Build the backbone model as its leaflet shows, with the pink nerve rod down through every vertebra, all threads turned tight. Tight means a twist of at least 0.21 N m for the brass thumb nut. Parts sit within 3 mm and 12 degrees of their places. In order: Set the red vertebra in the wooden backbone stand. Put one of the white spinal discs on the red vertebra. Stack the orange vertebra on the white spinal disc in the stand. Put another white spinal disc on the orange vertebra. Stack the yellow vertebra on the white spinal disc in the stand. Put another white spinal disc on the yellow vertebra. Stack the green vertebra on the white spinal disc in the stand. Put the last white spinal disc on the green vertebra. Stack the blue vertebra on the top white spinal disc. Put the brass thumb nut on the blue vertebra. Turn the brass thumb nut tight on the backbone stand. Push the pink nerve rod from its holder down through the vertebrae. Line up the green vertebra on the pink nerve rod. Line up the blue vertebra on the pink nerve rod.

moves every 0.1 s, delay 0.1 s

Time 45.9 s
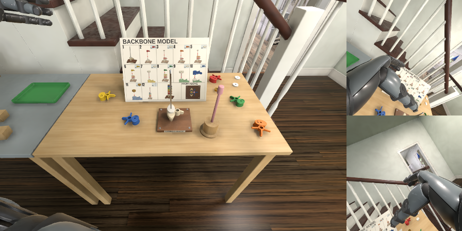C545 R599516318436518575567465565096t517487622i529606624m506607625r482607621e616597227 L429517349587528540544489411096t517513622i529394624m506393625r482393621e391586271 E516545

hold
R500497500 L500497500
R500490500e500490500 L500490500e500490500
R500482500e499482500 L500482500e500482499
R500477499e500477500 L500477499e500478500
R500476499e502476501 L500476499e499477502
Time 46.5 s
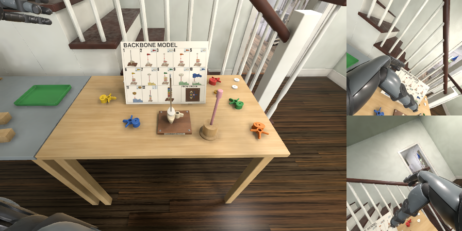C545 R599515318436518575567465565096t517487622i529606624m506607625r482607621e617597227 L429516349587528540544489411096t517513622i529394624m506393625r482393621e390585271 E516545

R500477500e502477501 L500477500e499477501
R500482501e499482499 L500482501e500482499
R500490500e496489498 L500490500e502489497
hold
hold
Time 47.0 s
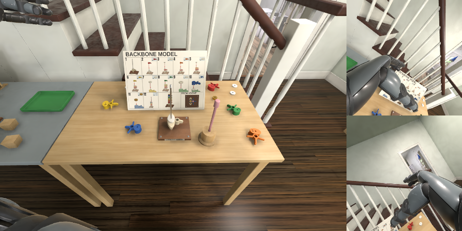C545 R599516318436518575567465565096t517487622i529606623m506607625r482607621e616598227 L429518349587528540544489411096t517513622i529394624m506393625r482393621e391586270 E516545

hold
hold
hold
B496500500
B485500500
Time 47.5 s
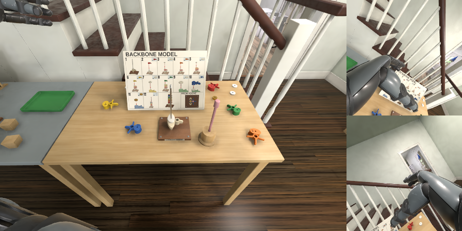C545 R599516318436518575567466565096t517487622i529606624m506607625r482607621e616597226 L429517348587528540544489411096t517513622i529394624m506393625r482393621e391586270 E516545

B471500500
B459500500
B449500499
B443500499
B442500499
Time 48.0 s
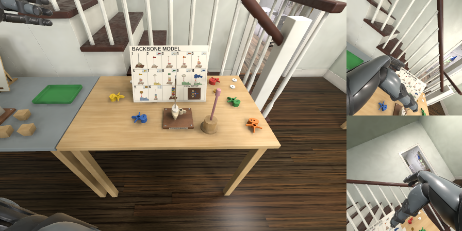C545 R599516318436517575567465565096t517487622i529606623m506607625r482607621e616598227 L429517349587528540544490411096t517513622i529394623m506393625r482393621e391586271 E516545

B444500499
B450500499
B459500500
B472500500
B486500500
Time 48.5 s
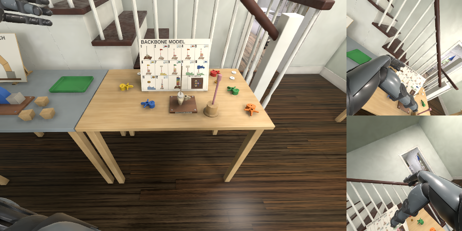C545 R599515318436517575567465565096t517487622i529606623m506607625r482607621e617598228 L429517349587527540544490411096t517513622i529394623m506393625r482393621e391586272 E516545

B497500502
B501500506
B501500511
B500500516
B500500521
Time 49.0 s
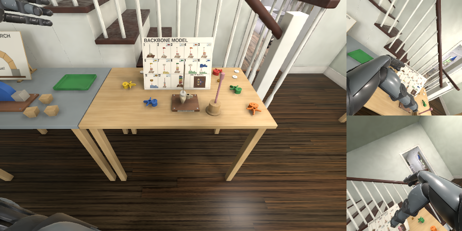C545 R599516318436518575567465565096t517487622i529606623m506607625r482607621e616597227 L429517349587528540544489411096t517513622i529394623m506393625r482393621e390586270 E516545

L498500499 B500500526
R500501502 B500500531
B500500535
R499499500 B500500539
B500500543
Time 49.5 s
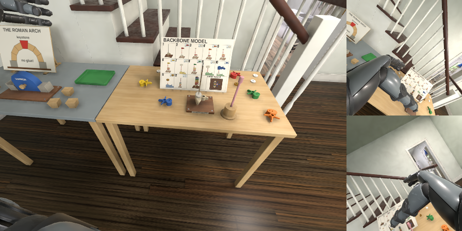C545 R599516318436517575567465565096t517487622i529606623m506607625r482607621e616597227 L429517348587528540544489411096t517513622i529394623m506393625r482393621e391586270 E516545

B500500548
B500500552
B500500555
R499500500 B500500558
B500500562
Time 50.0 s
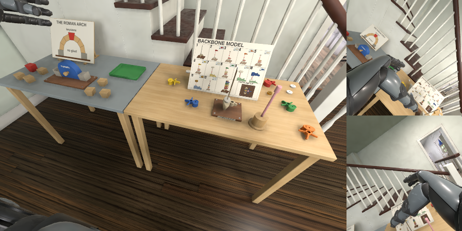C545 R599516318436518575567465565096t517487622i529606623m506607625r482607621e616597227 L429517348587528540544489411096t517513622i529394623m506393625r482393621e391586270 E516545

B500500566
L499500499 B500500569
B500500573
B500500575
B500500577
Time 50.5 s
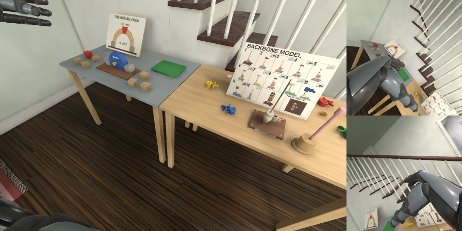C545 R598516318436518575567465565096t517487622i529606623m506607625r482607621e616597227 L428517348587528540544489411096t517513622i529394623m506393625r482393621e391586270 E516545

B500500579
B500500581
B500500583
B500500584
R499500500 B500500585
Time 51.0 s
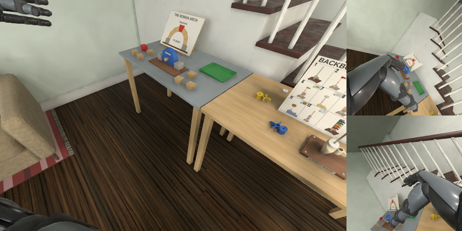C545 R598516318436518575567465565096t517487622i529606623m506607625r482607621e616597227 L428517348587528540544489411096t517513622i529394623m506393625r482393621e391586270 E516545

B500500585
B500500586
B500500586
B500500586
B500500585
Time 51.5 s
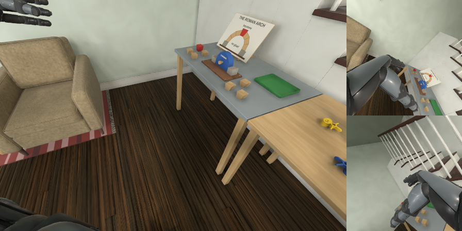C545 R598516318436518575567465565096t517487622i529606623m506607625r482607621e616597227 L428517348587528540544489411096t517513622i529394623m506393625r482393621e391586270 E516545

B500500585
B500500584
B500500582
B500500580
B500500578
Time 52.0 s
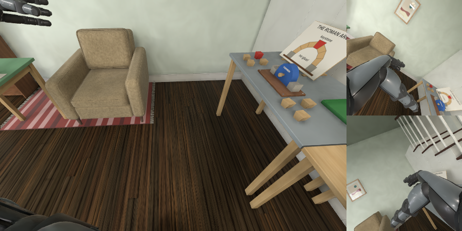C545 R598516318436518575567465565096t517487622i529606623m506607625r482607621e616597227 L428517348587528540544489411096t517513622i529394623m506393625r482393621e391586270 E516545

B500500576
B500500574
B500500571
B500500568
R501499499 B500500565
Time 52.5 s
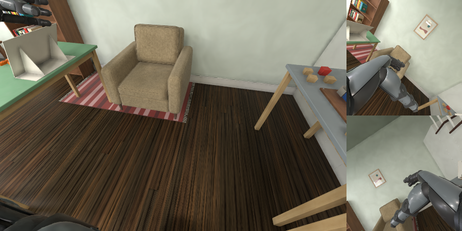C545 R598516318436518575567465565096t517487622i529606623m506607625r482607621e616597227 L428517348587528540544489411096t517513622i529394623m506393625r482393621e391586270 E516545

B500500561
B500500557
B500500553
B500500550
B500500546
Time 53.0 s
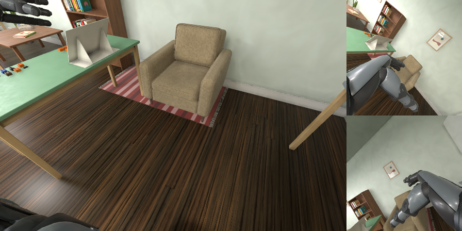C545 R598516318436518575567465565096t517487622i529606623m506607625r482607621e616597227 L428517348587528540544489411096t517513622i529394623m506393625r482393621e391586270 E516545

L501499501 B500500541
B500500536
L501500500 B500500532
R501500499 B500500528
B500500523
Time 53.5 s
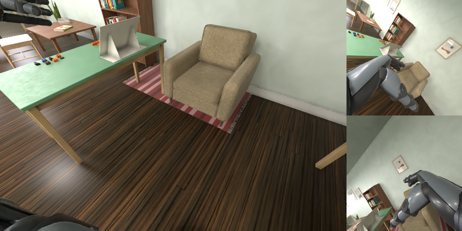C545 R599516318436518575567465565096t517487622i529606623m506607625r482607621e616597227 L429517348587528540544489411096t517513622i529394623m506393625r482393621e391586270 E516545

B500500518
R501500499 L501500500 B500500513
B500500508
hold
B498500500
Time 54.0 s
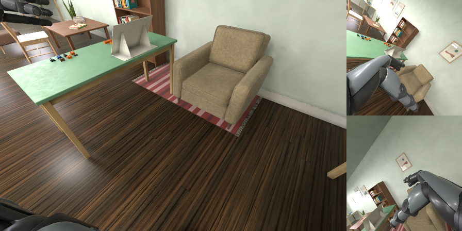C545 R599516318436518575567465565096t517487622i529606623m506607625r482607621e616597227 L429517348587528540544489411096t517513622i529394623m506393625r482393621e391586270 E516545

B493500499
R500500499 B488500500
B483500500
B479500500
B474500499
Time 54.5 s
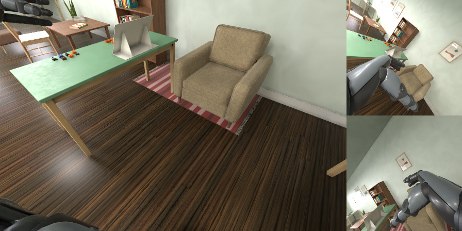C545 R599516318436518575567465565096t517487622i529606623m506607625r482607621e616598226 L429517348587528540544489411096t517513622i529394623m506393625r482393621e391586270 E516545

B469500500
L500499499 B464500500
B460500500
B456500500
B452500500
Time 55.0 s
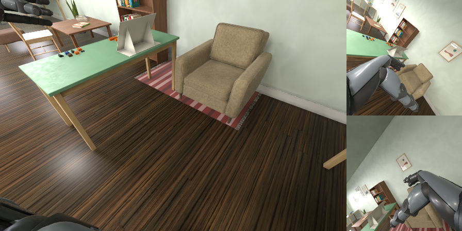C545 R599516318436518575567465565096t517487622i529606623m506607625r482607621e616598226 L429517349587528540544489411096t517513622i529394623m506393625r482393621e391586270 E516545

B448500500
B445500500
B442500500
B439500500
B436500500
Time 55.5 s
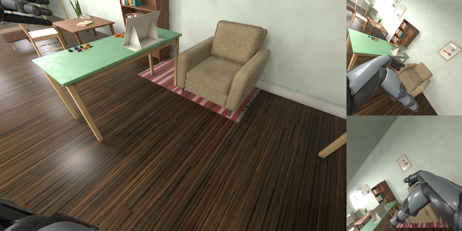C545 R599516318436518575567465565096t517487622i529606623m506607625r482607621e616597226 L429517349587528540544489411096t517513622i529394623m506393625r482393621e391586270 E516545

B434500500
B432500500
B431500500
B429500500
B427500500
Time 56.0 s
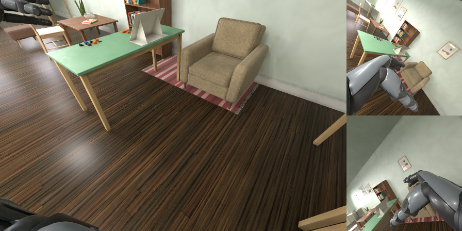C545 R599516318436518575567465565096t517487622i529606623m506607625r482607621e616598226 L429517349587528540544489411096t517513622i529394623m506393625r482393621e391586270 E516545

B426500500
B427500500
B427500500
B427500500
B428500500
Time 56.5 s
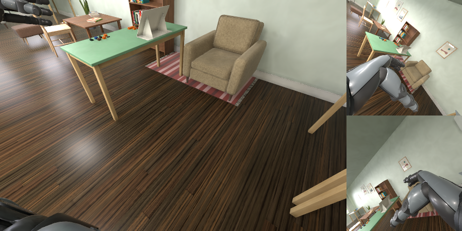C545 R599516318436518575567465565096t517487622i529606623m506607625r482607621e616598226 L429517349587528540544489411096t517513622i529394623m506393625r482393621e391586270 E516545

B429500500
B431500500
B432500500
B434500500
B437500500
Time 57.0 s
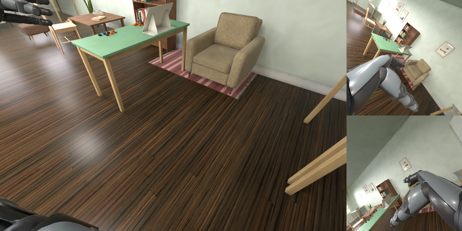C545 R599516318436517575567465565096t517487622i529606623m506607625r482607621e616598227 L429517349587528540544489411096t517513622i529394623m506393625r482393621e391586271 E516545

B440500500
B442500500
B445500500
B449500500
B453500500
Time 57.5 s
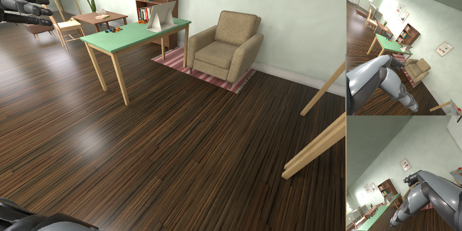C545 R599516318436517575567465565096t517487622i529606623m506607625r482607621e616598227 L429517349587528540544490411096t517513622i529394623m506393625r482393621e391586271 E516545

B457500500
B461500500
B465500500
B470500500
B475500499
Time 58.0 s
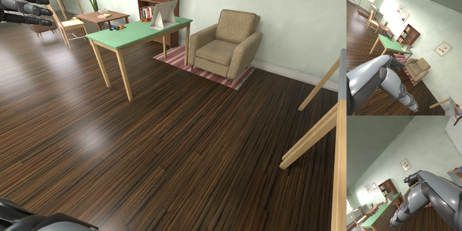C545 R599516318436517575567465565096t517487622i529606623m506607625r482607621e616598227 L429517349587528540544490411096t517513622i529394623m506393625r482393621e391586271 E516545

B479500499
B484500500
B489500500
B494500500
B498500498
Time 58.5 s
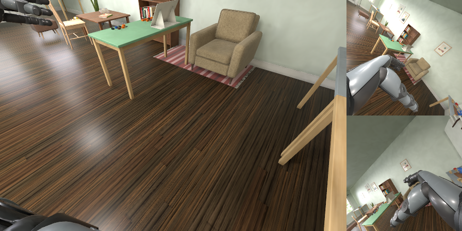C545 R599516318436517575567465565096t517487622i529606623m506607625r482607621e616598227 L429517349587528540544490411096t517513622i529394623m506393625r482393621e391586271 E516545

B500500491
B501500480
B500500467
R502500499 L502499500 B500500457
B500500448
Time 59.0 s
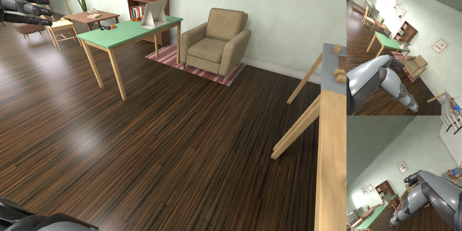C545 R599516318436518575567465565096t517487622i529606623m506607625r482607621e616598227 L429517349587528540544489411096t517513622i529394623m506393625r482393621e391586271 E516545

R501500499 L501500500 B500500441
B500500434
L501500500 B500500429
R501500499 B500500425
B500500423
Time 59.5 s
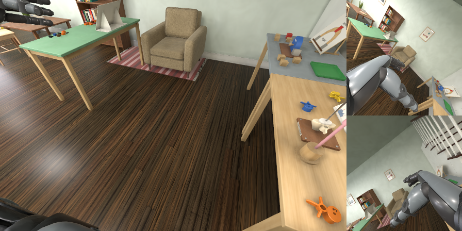C545 R599516318436518575567465565096t517487622i529606623m506607625r482607621e616598226 L429517349587528540544489411096t517513622i529394623m506393625r482393621e391586271 E516545

B500500422
B500500423
B500500426
B500500431
B500500438
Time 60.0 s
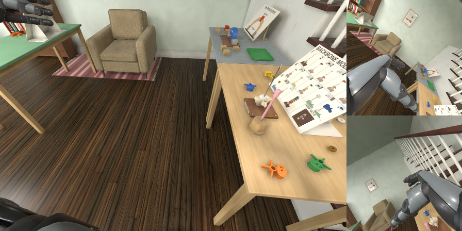C545 R599516318436518575567465565096t517487622i529606623m506607625r482607621e616598226 L429517349587528540544489411096t517513622i529394623m506393625r482393621e391586271 E516545

B500500445
B500500454
L499500499 B500500463
R499500501 B500500474
R498499501 L498500500 B500500485
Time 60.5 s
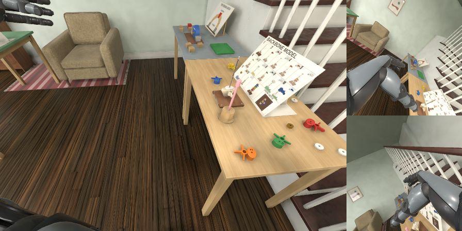C545 R599516318436517575567465565096t517487622i529606623m506607625r482607621e616598226 L429517349587528540544490411096t517513622i529394623m506393625r482393621e390586271 E516545

R498499501 L497500500 B502500495
L498500499 B512500500
B528500501
B540500500
B545500499
